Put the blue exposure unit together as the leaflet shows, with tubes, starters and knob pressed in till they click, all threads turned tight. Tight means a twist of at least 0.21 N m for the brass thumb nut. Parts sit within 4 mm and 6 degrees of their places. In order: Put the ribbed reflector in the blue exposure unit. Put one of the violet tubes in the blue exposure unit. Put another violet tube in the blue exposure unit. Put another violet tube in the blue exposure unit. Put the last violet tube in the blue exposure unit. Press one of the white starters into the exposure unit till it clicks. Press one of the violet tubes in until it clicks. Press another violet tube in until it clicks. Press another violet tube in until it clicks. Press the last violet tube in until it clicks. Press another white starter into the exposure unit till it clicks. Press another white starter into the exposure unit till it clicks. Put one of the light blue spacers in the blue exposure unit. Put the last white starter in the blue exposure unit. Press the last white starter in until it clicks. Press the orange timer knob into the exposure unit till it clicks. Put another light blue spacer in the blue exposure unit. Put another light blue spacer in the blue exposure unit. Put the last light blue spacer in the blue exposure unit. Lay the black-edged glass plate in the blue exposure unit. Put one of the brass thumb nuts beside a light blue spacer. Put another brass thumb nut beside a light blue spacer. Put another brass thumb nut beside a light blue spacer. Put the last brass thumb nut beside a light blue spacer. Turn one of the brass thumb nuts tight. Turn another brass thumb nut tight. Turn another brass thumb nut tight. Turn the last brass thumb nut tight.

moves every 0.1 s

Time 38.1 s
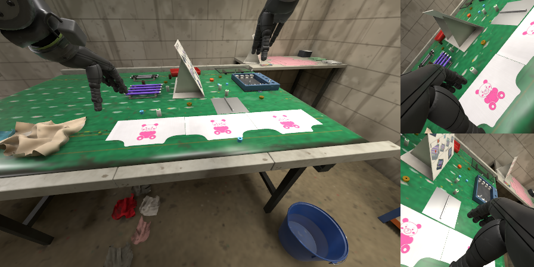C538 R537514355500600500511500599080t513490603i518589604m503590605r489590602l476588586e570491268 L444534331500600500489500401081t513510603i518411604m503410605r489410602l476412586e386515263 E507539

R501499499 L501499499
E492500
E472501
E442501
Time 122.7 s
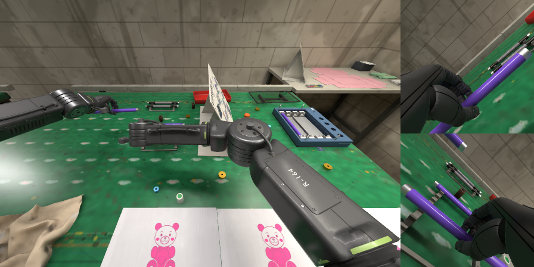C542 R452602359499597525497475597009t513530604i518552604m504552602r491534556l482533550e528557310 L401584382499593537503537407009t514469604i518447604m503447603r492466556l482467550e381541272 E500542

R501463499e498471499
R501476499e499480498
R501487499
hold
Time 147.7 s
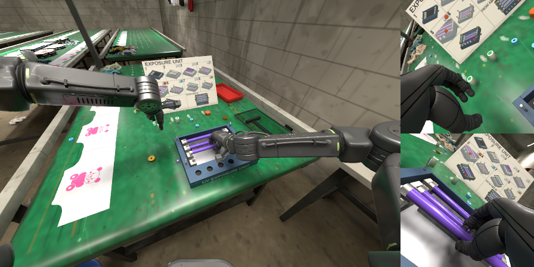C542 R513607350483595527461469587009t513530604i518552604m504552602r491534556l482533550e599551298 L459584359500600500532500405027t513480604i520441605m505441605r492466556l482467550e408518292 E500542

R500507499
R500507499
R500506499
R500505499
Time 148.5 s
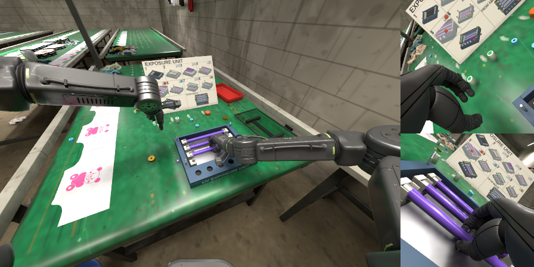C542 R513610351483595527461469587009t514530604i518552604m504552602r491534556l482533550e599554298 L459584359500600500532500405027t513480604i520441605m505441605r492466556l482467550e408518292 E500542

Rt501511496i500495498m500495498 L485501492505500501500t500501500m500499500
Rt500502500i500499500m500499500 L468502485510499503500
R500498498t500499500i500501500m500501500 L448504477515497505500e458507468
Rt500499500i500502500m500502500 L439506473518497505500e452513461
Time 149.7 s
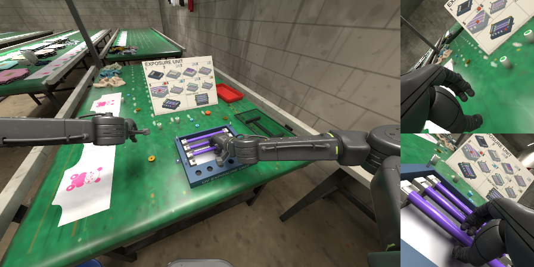C542 R513608350483595527461469587025t513521604i519559605m505559604r491534556l482533550e600553297 L434591349492597525534526410028t513481604i520441605m505440605r492466556l482467550e386530275 E500542

R502460495t500498500i501500500m501500501e505473494
R499450495500499499500t500499500e502466494
R487448488498494497500e494461498
R473453479495487495500e485459502 L501499499
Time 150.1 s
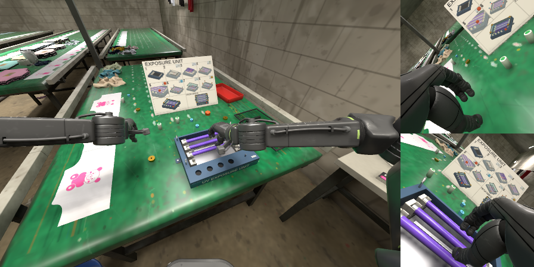C542 R512592347484595525457470585026t513520604i520559605m505559605r491534556l482533550e601543296 L434590349491597524534526410028t513481604i520441605m505440605r492466556l482467550e386530276 E500542

R457467468492478491500e473460509
R445483460490470488500e461463515
R438493454488465486500
R438499454488464486500
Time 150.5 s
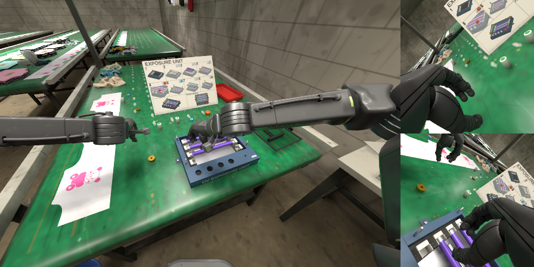C542 R494586333493599509428488568026t513520604i520559605m505559605r491534556l482533550e589529300 L434590349491597524534526410028t513481604i520441605m505440605r492466556l482467550e386529276 E500542

R449507461490471489500
R463514471493479493500 L500499499
R479514483496488496500
hold
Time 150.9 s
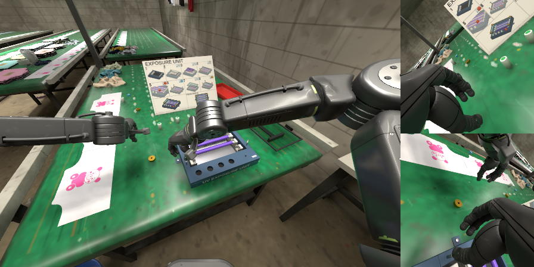C542 R482590324501600501413500550026t513520604i520559605m505559605r491534556l482533550e576527305 L434590349492597524534526410028t513481604i520441605m505440605r492466556l482467550e386529275 E500542

hold
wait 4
R502500499
hold
hold
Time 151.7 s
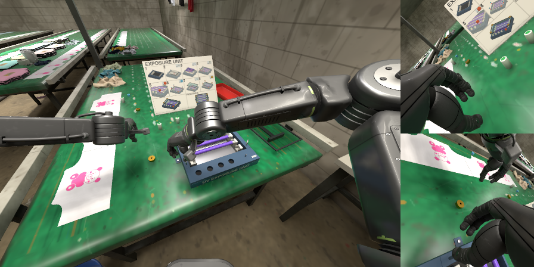C542 R482590324501600500413500549026t513520604i520559605m505559605r491534556l482533550e575527305 L434590349492597524534526410028t513481604i520441605m505440605r492466556l482467550e386529275 E500542

hold
hold
B497505504
B491513510
R498499498500500500500 B484522517
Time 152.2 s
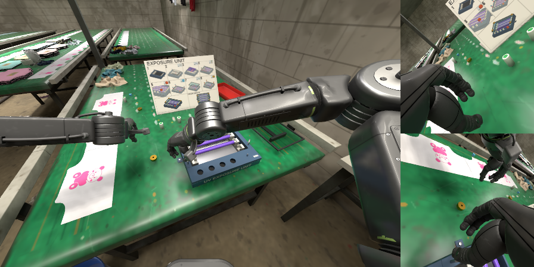C542 R481590323500600500413500549026t513520604i520559605m505559605r491534556l482533550e573527304 L433590349491597524534526410028t513481604i520441605m505440605r492466556l482467550e385529274 E500542

B478530524
B473537530
B468543535
B464548539
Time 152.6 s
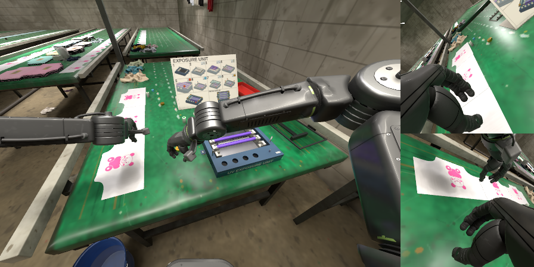C542 R482590323500600500413500549026t513520604i520559605m505559605r491534556l482533550e574527305 L434590349491597524534526410028t513481604i520441605m505440605r492466556l482467550e386529275 E500542

B462551541
B461553542
B461552543
B462551542
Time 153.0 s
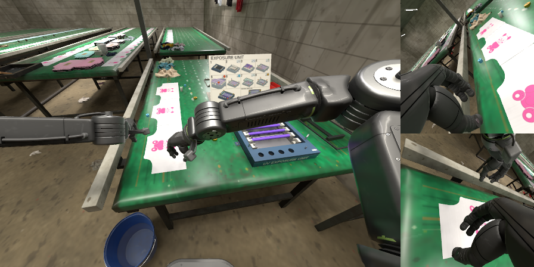C542 R482590324501600500413501549026t513520604i520559605m505559605r491534556l482533550e575527305 L434590349492597525534526410028t513481604i520441605m505440605r492466556l482467550e387529275 E500542

B464548539
B468543535
B473537530
B478530525
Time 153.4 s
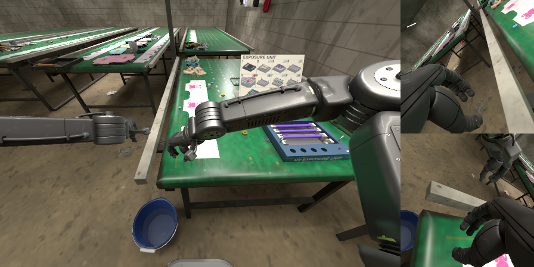C542 R482590324501600500413501549026t513520604i520559605m505559605r491534556l482533550e576527306 L434590349492597525534526410028t513481604i520441605m505440605r492466556l482467550e387529276 E500542

B484523518
B490514511
hold
hold
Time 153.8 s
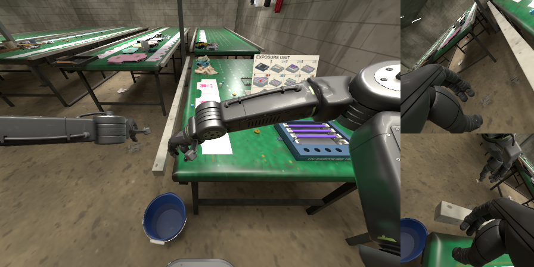C542 R483590324501600500413501549026t513520604i520559605m505559605r491534556l482533550e576528306 L435590350492597525534526410028t513481604i520441605m505440605r492466556l482467550e388529277 E500542

B500500500
B500503500
B500510500
B500519500
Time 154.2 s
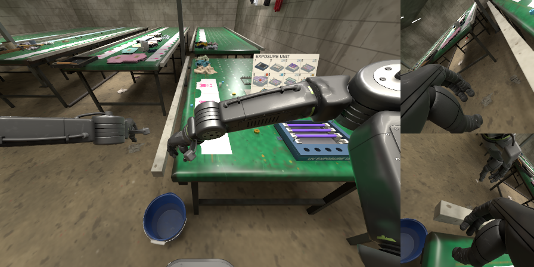C542 R482590324500600500413500549026t513520604i520559605m505559605r491534556l482533550e574527306 L433590349491597524534526410028t513481604i520441605m505440605r492466556l482467550e385529275 E500542

B500528500
B500537500
B500544500
B500551499
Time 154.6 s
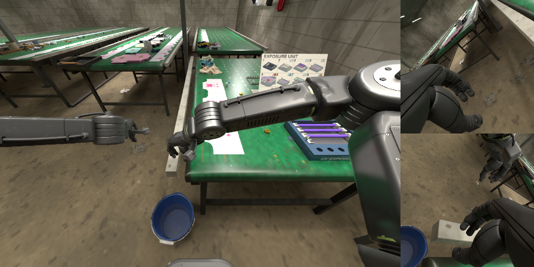C542 R482590324500600500413500549026t513520604i520559605m505559605r491534556l482533550e574527305 L434590349491597524534526410028t513481604i520441605m505440605r492466556l482467550e386529275 E500542

B500556499
B500560499
B501563500
B501564500
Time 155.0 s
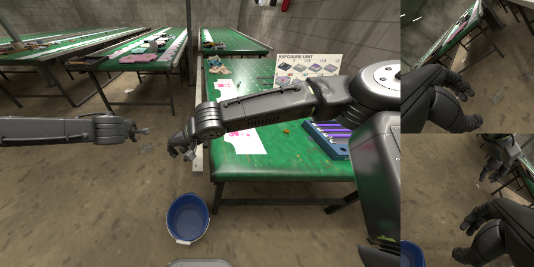C542 R482590324500600500413500549026t513520604i520559605m505559605r491534556l482533550e574527306 L434590349491597525534526410028t513481604i520441605m505440605r492466556l482467550e386529276 E500542

B500564500
B500563499
B501560499
B501556500
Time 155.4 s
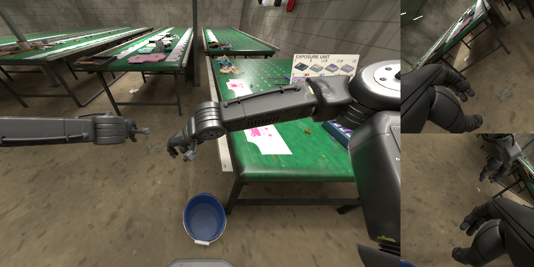C542 R482590324501600500413500549026t513520604i520559605m505559605r491534556l482533550e575527306 L434590349492597525534526410028t513481604i520441605m505440605r492466556l482467550e387529276 E500542

B500551500
B500544500
B500537500
B500529500
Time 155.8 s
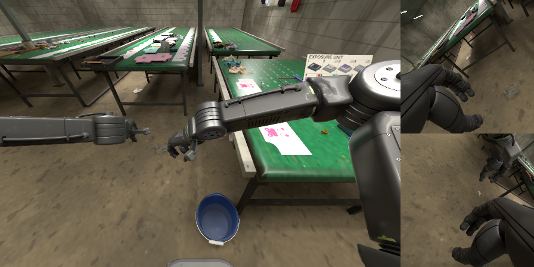C542 R482590324501600500413501549026t513520604i520559605m505559605r491534556l482533550e574527305 L434590349492597524534526410028t513481604i520441605m505440605r492466556l482467550e385529276 E500542

B500520499
B500510499
B501505500
B501509500
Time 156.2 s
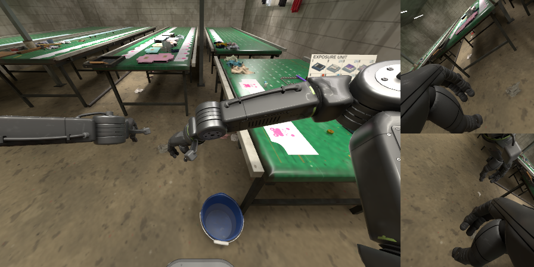C542 R483590324501600500413501549026t513520604i520559605m505559605r491534556l482533550e576527305 L434590349492597524534526410028t513481604i520441605m505440605r492466556l482467550e387529276 E500542

B502519500
B504530500
B506540501
B506548501
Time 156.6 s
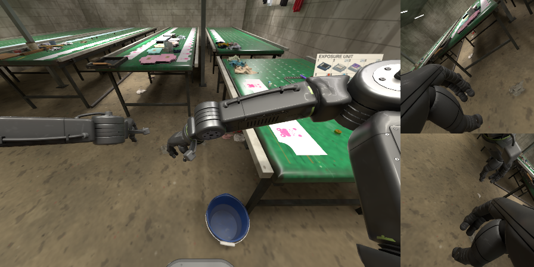C542 R481590324500600500413500549026t513520604i520559605m505559605r491534556l482533550e574527306 L433590349491597525534526410028t513481604i520441605m505440605r492466556l482467550e385529276 E500542

B507553500
B507558500
B508561500
B508563501
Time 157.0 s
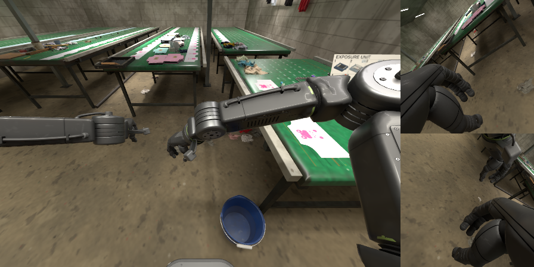C542 R482590324500600500413500549026t513520604i520559605m505559605r491534556l482533550e574527306 L434590349491597525534526410028t513481604i520441605m505440605r492466556l482467550e386529276 E500542

B508563501
B508561500
B508556500
B507550501
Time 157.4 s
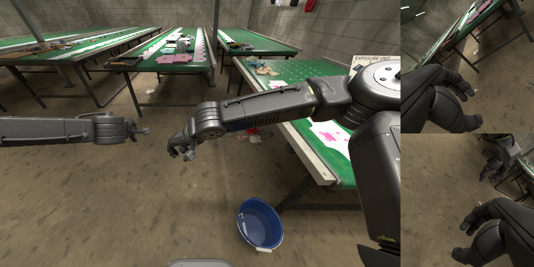C542 R482590324501600500413501549026t513520604i520559605m505559605r491534556l482533550e572527306 L434590349492597524534526410028t513481604i520441605m505440605r492466556l482467550e384529276 E500542

B505543501
B504535500
B503526500
B502516500
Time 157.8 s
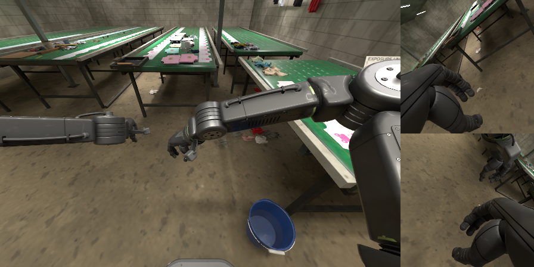C542 R482590324501600500413501549026t513520604i520559605m505559605r491534556l482533550e576527305 L434590349492597525534526410028t513481604i520441605m505440605r492466556l482467550e387529276 E500542

hold
B502501499
B505502496
B508505493
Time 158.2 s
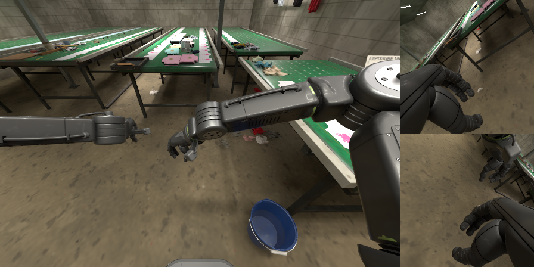C542 R482590324500600500413500549026t513520604i520559605m505559605r491534556l482533550e574527306 L434590349491597525534526410028t513481604i520441605m505440605r492466556l482467550e386529276 E500542

B511507491
B514508489
B517509486
B520511483
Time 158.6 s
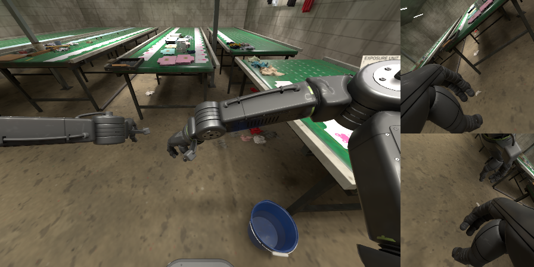C542 R482590324501600500413500549026t513520604i520559605m505559605r491534556l482533550e575527306 L434590349492597524534526410028t513481604i520441605m505440605r492466556l482467550e386529278 E500542

B523513480
B526514478
B528516476
B531517474
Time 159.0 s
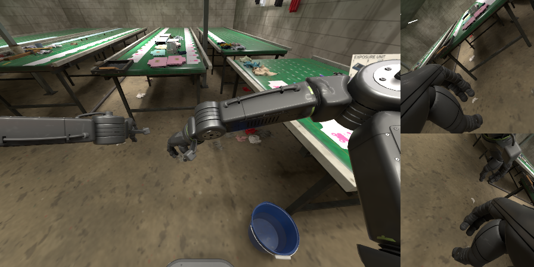C542 R482590324500600500413500549026t513520604i520559605m505559605r491534556l482533550e575527307 L434590349492597525534526410028t513481604i520441605m505440605r492466556l482467550e386529279 E500542

B534519472
B537520470
B539521467
B542522465
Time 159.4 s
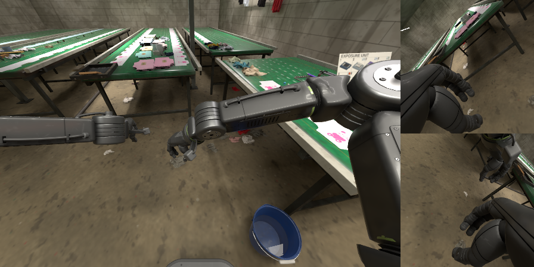C542 R482590324501600500413500549026t513520604i520559605m505559605r491534556l482533550e575527306 L434590349492597524534526410028t513481604i520441605m505440605r492466556l482467550e386529276 E500542

B545524463
B547525462
B548526460
B550526458
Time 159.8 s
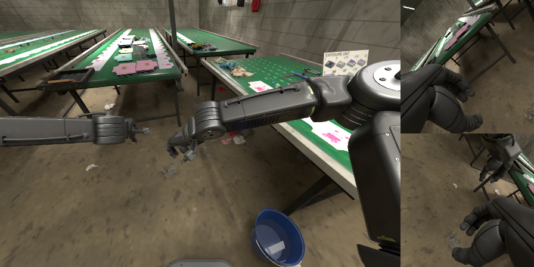C542 R482590324501600500413500549026t513520604i520559605m505559605r491534556l482533550e575527306 L434590349492597524534526410028t513481604i520441605m505440605r492466556l482467550e386529276 E500542

B553527456
B555529455
B557530453
B558530452
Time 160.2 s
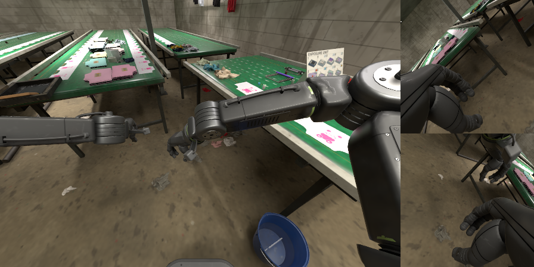C542 R482590324500600500413500549026t513520604i520559605m505559605r491534556l482533550e575527306 L434590349492597524534526410028t513481604i520441605m505440605r492466556l482467550e386529276 E500542

B559531451
B560532450
B562532449
B563532448
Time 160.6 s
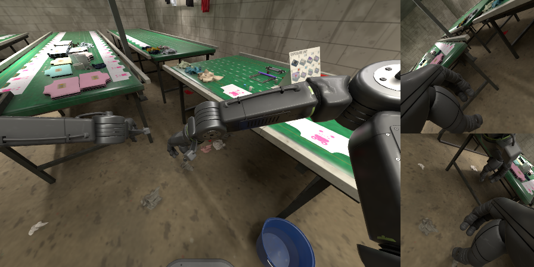C542 R482590324500600500413500549026t513520604i520559605m505559605r491534556l482533550e575527308 L434590349492597525534526410028t513481604i520441605m505440605r492466556l482467550e386529282 E500542

B564533447
B565533447
B565533447
B566534446
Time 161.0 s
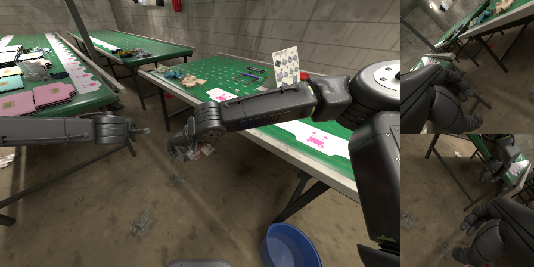C542 R482590324501600500413500549026t513520604i520559605m505559605r491534556l482533550e575527306 L434590349492597524534526410028t513481604i520441605m505440605r492466556l482467550e387529276 E500542

B566534445
B566534446
B566534446
B566534446
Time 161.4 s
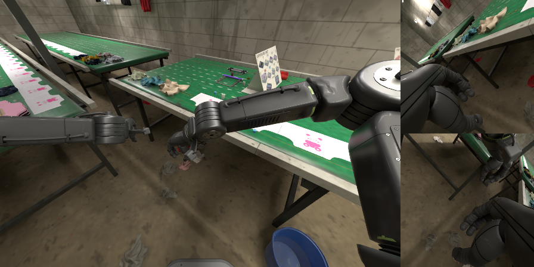C542 R482590324501600500413500549026t513520604i520559605m505559605r491534556l482533550e575527306 L434590349492597524534526410028t513481604i520441605m505440605r492466556l482467550e387529276 E500542

B566533446
B565533446
B564533447
B563533448
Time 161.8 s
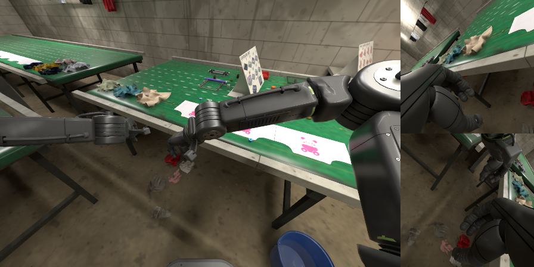C542 R482590324500600500413500549026t513520604i520559605m505559605r491534556l482533550e575527305 L434590349492597524534526410028t513481604i520441605m505440605r492466556l482467550e387529275 E500542

B563533448
B562532449
B561531450
B559531451
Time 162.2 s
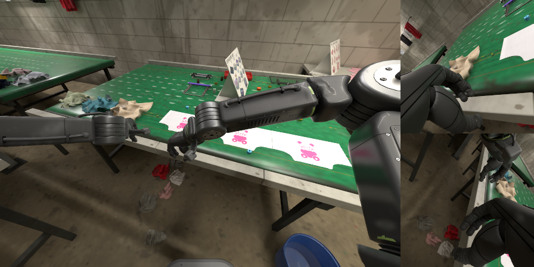C542 R482590324501600500413500549026t513520604i520559605m505559605r491534556l482533550e575527305 L434590349492597524534526410028t513481604i520441605m505440605r492466556l482467550e387529276 E500542

B557530452
B556529454
B554528456
B552528457
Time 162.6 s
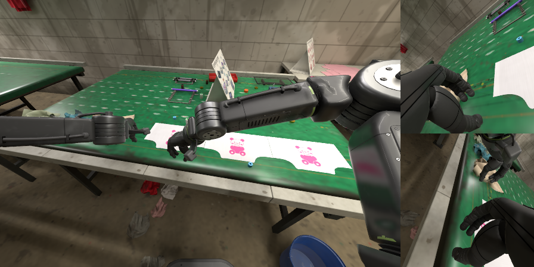C542 R482590324501600500413500549026t513520604i520559605m505559605r491534556l482533550e575527305 L434590349492597524534526410028t513481604i520441605m505440605r492466556l482467550e387529276 E500542

B550527458
B549525460
B546524462
B544523464
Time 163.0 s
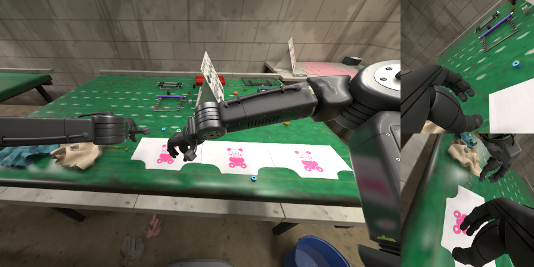C542 R482590324501600500413500549026t513520604i520559605m505559605r491534556l482533550e575527305 L434590349492597524534526410028t513481604i520441605m505440605r492466556l482467550e387529275 E500542

B541522465
B539521467
B536520470
B533519473
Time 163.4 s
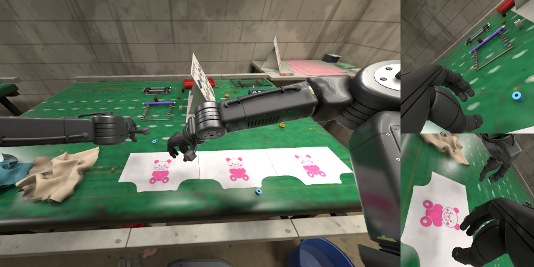C542 R482590324500600500413500549026t513520604i520559605m505559605r491534556l482533550e575527305 L434590349492597524534526410028t513481604i520441605m505440605r492466556l482467550e386529275 E500542

B531517475
B528515476
B525513479
B522512481
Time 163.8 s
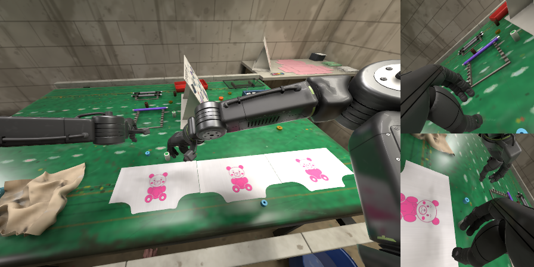C542 R482590323501600500413500549026t513520604i520559605m505559605r491534556l482533550e575527305 L434590349492597524534526410028t513481604i520441605m505440605r492466556l482467550e386529275 E500542

B519511484
B516510486
B513508489
B510505492
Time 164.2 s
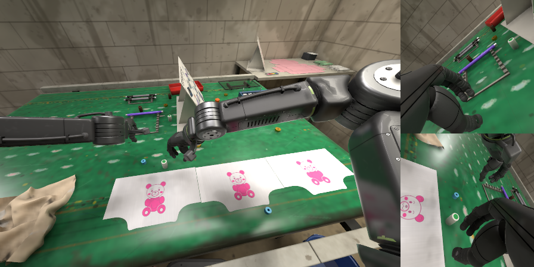C542 R482590323501600500413500549026t513520604i520559605m505559605r491534556l482533550e575527305 L434590349492597524534526410028t513481604i520441605m505440605r492466556l482467550e386529275 E500542

B507504494
B504502496
hold
hold
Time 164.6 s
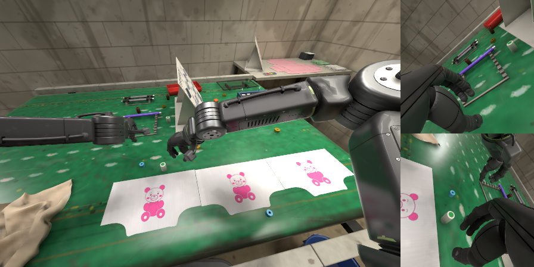C542 R482590323501600500413500549026t513520604i520559605m505559605r491534556l482533550e575527305 L434590349492597524534526410028t513481604i520441605m505440605r492466556l482467550e386529275 E500542

hold
B506501494
B518503483
B531504472
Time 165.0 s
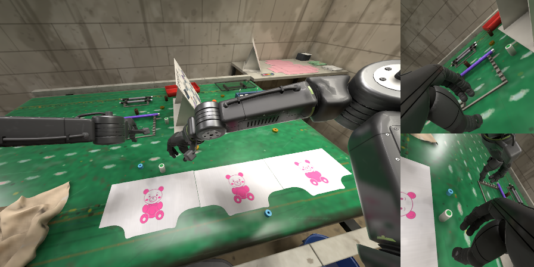C541 R482590325500600501413500549026t513520604i520559605m505559605r491534556l482533550e575528308 L434590350492596525534526410028t513481604i520441605m505440605r492466556l482467550e386530278 E500542

B540505464
B543506461
B540506463
B531504471
